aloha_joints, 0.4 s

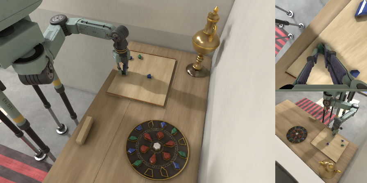R joints -120 90 84 122 -94 -95 36, 438 352 34, 0 0 -100, 62 79 0, 17. Torso joints 603. Base. Camera 862 -341 794, -28 59 -76, 90 43 0
[-2.089, 1.576, 1.465, 2.123, -1.632, -1.659, 0.626, 0.15, 0.603, 0.000, 0.000, 0.000]

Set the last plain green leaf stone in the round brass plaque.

[-2.086, 1.598, 1.426, 2.117, -1.671, -1.681, 0.625, 0.00, 0.603, 0.000, 0.000, 0.000]
